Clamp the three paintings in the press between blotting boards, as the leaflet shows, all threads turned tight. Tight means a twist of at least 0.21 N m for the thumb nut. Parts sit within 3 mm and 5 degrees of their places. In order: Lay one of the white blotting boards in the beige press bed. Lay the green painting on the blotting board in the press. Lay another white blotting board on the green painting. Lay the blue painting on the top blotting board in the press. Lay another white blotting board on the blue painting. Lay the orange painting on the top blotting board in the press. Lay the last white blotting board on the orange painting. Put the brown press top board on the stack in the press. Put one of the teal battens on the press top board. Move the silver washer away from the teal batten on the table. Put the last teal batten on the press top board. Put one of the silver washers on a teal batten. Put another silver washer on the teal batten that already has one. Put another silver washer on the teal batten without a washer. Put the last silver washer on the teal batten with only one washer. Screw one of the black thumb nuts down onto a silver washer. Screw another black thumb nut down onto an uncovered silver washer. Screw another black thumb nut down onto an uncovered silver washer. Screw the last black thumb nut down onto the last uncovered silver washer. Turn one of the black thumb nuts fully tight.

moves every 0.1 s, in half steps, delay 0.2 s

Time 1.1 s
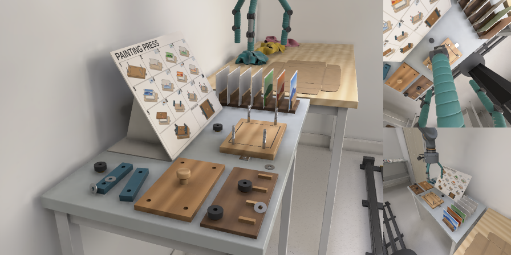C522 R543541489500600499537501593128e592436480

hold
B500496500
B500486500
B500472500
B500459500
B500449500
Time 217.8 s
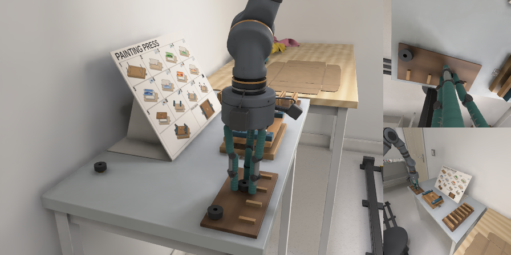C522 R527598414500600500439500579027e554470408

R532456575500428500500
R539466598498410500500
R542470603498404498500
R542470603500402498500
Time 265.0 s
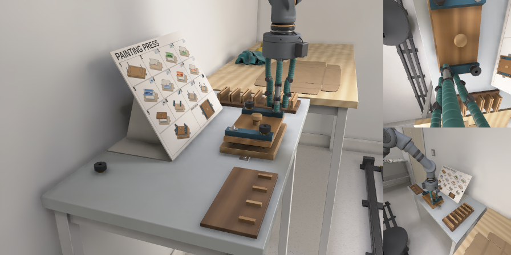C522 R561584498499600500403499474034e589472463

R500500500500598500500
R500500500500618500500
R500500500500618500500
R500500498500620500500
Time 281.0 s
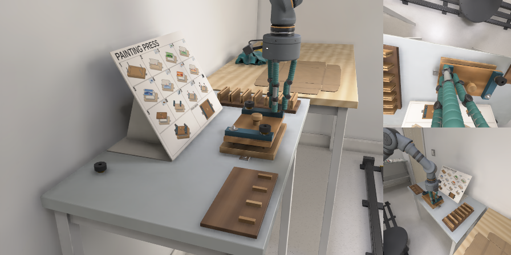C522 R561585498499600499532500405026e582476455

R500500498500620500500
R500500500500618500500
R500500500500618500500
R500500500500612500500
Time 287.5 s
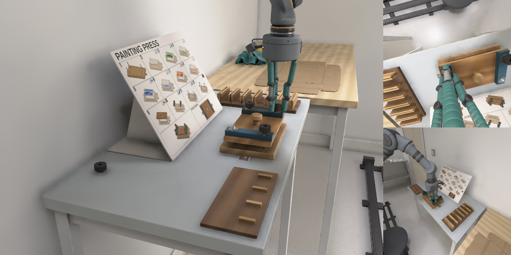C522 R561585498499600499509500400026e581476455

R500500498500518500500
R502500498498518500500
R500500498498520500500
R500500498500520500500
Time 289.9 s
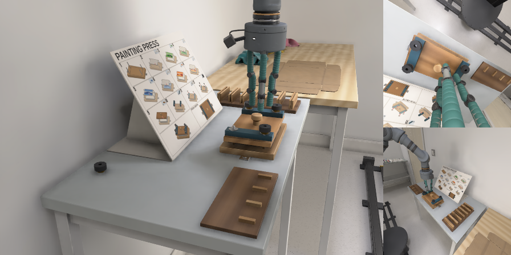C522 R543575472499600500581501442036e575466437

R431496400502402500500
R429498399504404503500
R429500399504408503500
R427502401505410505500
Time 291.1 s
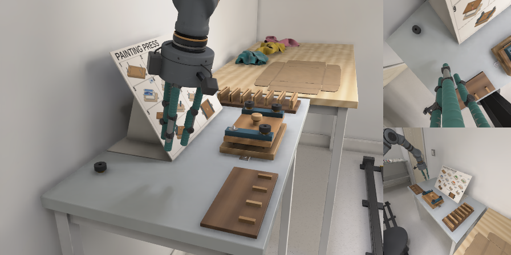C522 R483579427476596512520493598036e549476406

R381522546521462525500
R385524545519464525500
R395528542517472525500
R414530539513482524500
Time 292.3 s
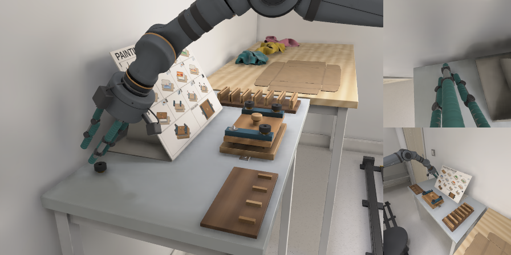C522 R443591441444581518489471595036e535504415

R500500502
hold
R500500502
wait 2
R485506508500500498478
R473516517500502498500
R475530517
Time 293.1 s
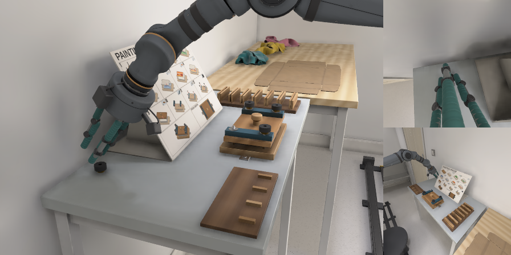C522 R443591442444581518489471595036e535507415

R484536510
R493532505
R498524502
R498514502
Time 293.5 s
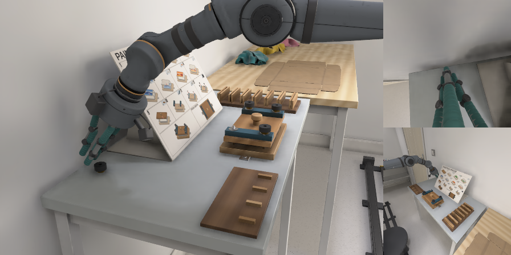C522 R439596444445582518489471595014e533518416

R502506498500500500500
R519500493499500496500
R538500487497500492500
R553500483496500487500
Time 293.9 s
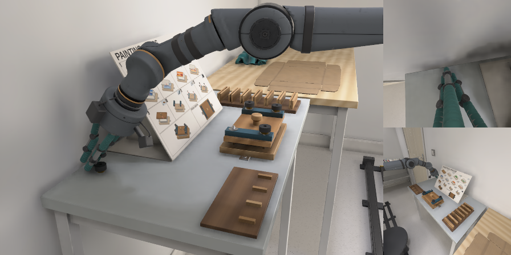C522 R439600444445582518489471595014e533519416

R557500482494500485500
R559500480494500485500
R559502482496500483500
R559502482496500483500
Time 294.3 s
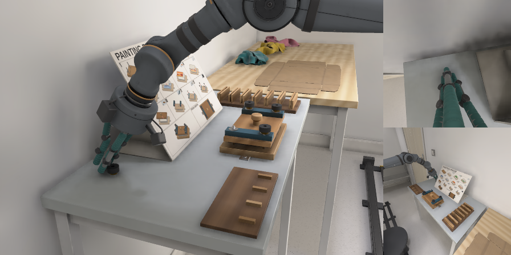C522 R450600441452587516487475596014e535506416

R557502480494500485500
R559502480494500485500
R559502480494500483500
R557502480494500483500
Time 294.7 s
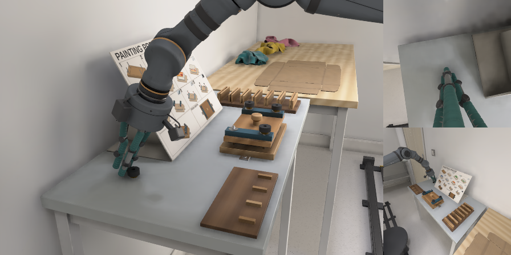C522 R462600436462591513484480597014e538497415

R555502481496500485500
R553502483496500487500
R544500486496500487500
R527500492
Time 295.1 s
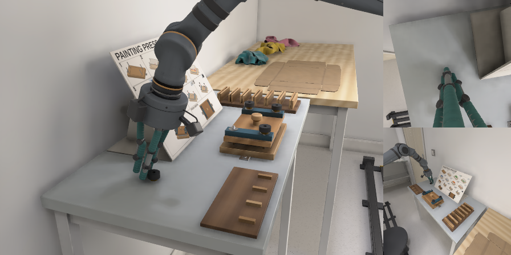C522 R474600432471595509482485597014e540492414

hold
hold
hold
hold
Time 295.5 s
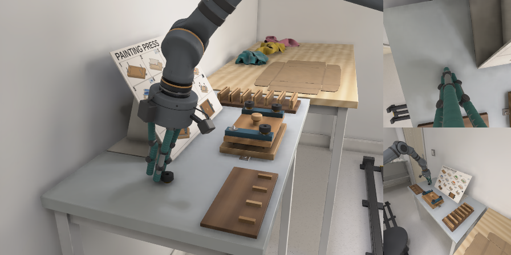C522 R479600431476597508482487598014e541490414

hold
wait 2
R502480498501488496528
R505462497501472492500
R511462495502444484500
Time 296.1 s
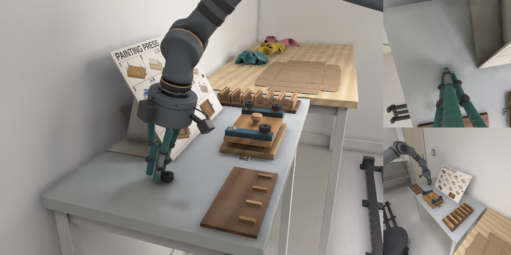C522 R479599430477597507479488597014e541490414

R517476494503418476500
R519482493504406474500
R519484493504406474500
R515488494503424480500
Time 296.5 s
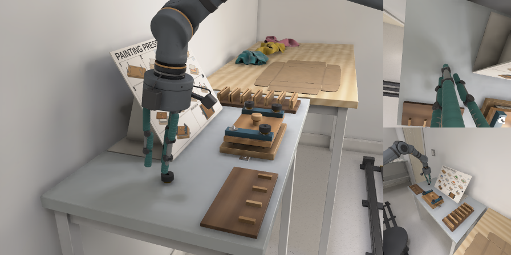C522 R482592429489599500431492572041e541491417

R511496495502448486500
R506500499501474492500
R502500500
hold
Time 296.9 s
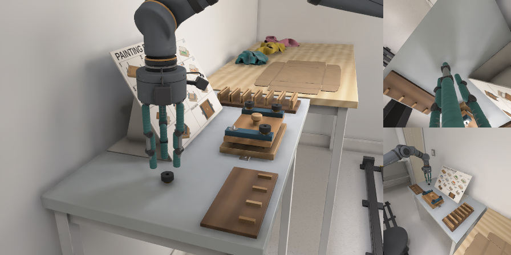C522 R485591428500600499407501538042e539497417

hold
R502524500
R504546499
R504550499
R502538500
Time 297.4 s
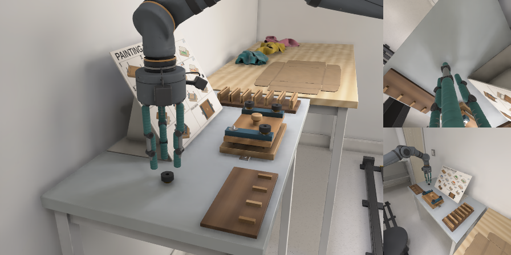C522 R485594428500600499407501538042e538499417

R500520500
hold
hold
R500500500
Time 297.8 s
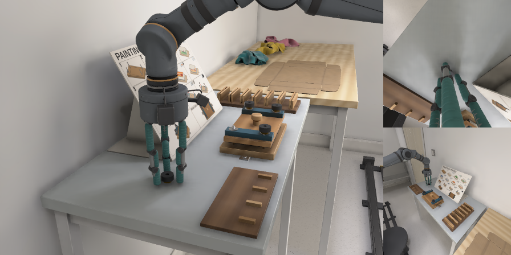C522 R485601428500600499407501538042e537502417

R500500500500500500475
hold
R500500500
hold
hold
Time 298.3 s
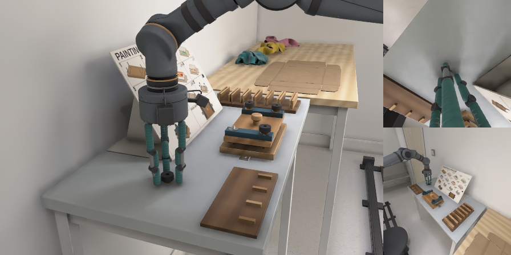C522 R485601428500600499407501538033e537502417

hold
hold
hold
R500496500
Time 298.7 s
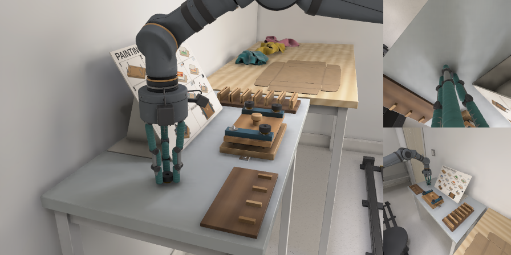C522 R485601428500600499407501538027e537502417

R502474502500498500500
R511450510500492500500
R539446536500472500500
R570454564500452500500
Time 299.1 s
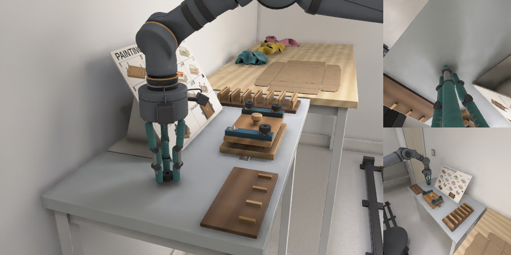C522 R485597428500600499407500537027e539497417

R587460583500440500500
R593464586500438498500
R593466584501436496500
R589466583501436496500
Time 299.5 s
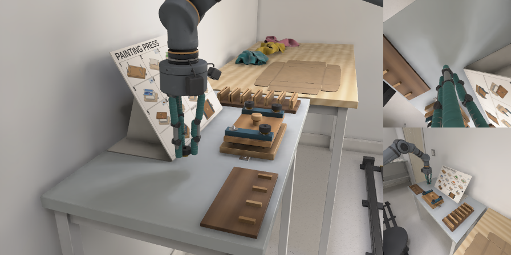C522 R500587442499600500400499501027e552482428

R587468583500438498500
R582472576498442498500
R561492555500458498500
R534512531500476498500
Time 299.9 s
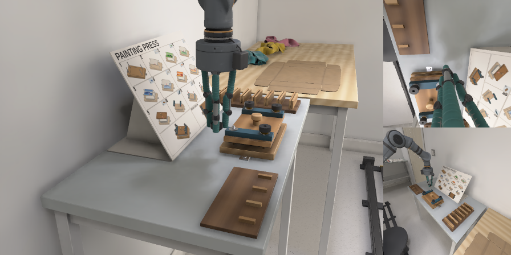C522 R519580460499600499410499457027e566473440

R511516512500488498500
R502508502
hold
hold
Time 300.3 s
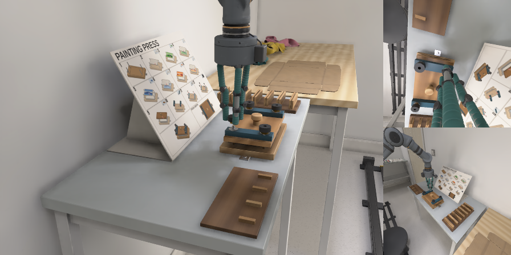C522 R526581466500600499418499442027e568473443

R500506500
R500512500
R500514500
R500510500500508500500
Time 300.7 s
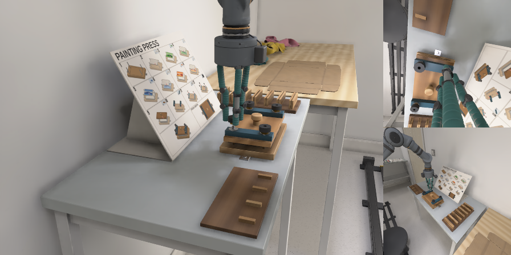C522 R526582466500600499418499442027e568474443

R500506500502548500500
R500502500502592500500
R500502500500614500500
R500502500500618500500
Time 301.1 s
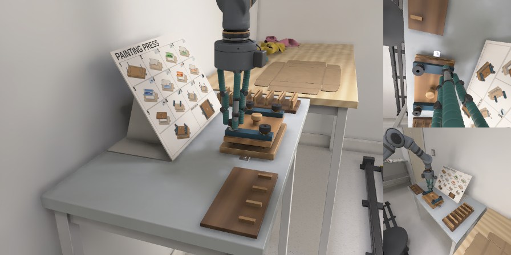C522 R526584466500600499407500463027e567474443

R500502500500618500500
R500502500500618500500
R500502500500620500500
R500502500500620500500
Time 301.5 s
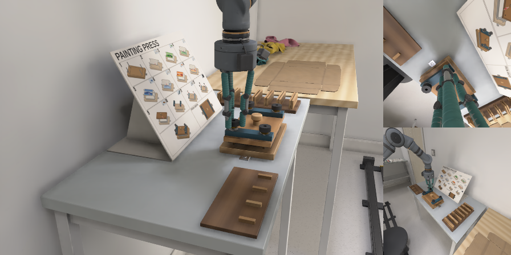C522 R526584466500600499412500547027e566474442

R500502500500618500500
R500502500500618500500
R500502500500618500500
R500502500500618500500
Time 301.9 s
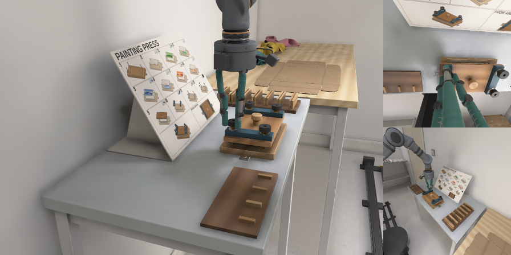C522 R526584466500600499470501595027e565473440

R502502500500620500500
R502502500500620500500
R502502500500618500500
R502502500500618500500
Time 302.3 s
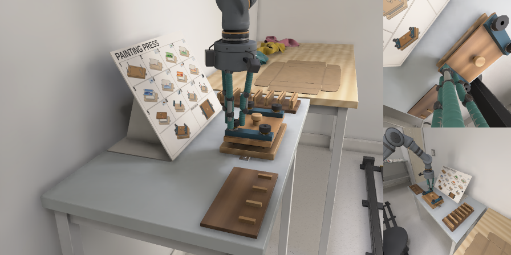C522 R526584466500600499563501578027e564474439

R502502500500618500500
R502502500500618500500
R502502500500618500500
R502502498500620500500
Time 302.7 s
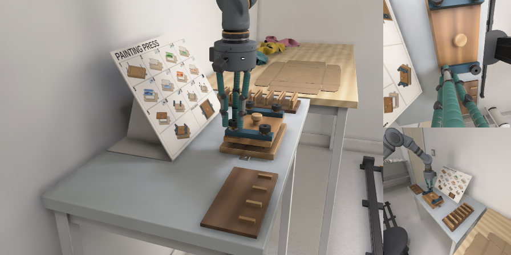C522 R526584466500600499599500512027e563474437

R502502498500620500500
R502502498500618500500
R502502498500618500500
R500502498500618500500
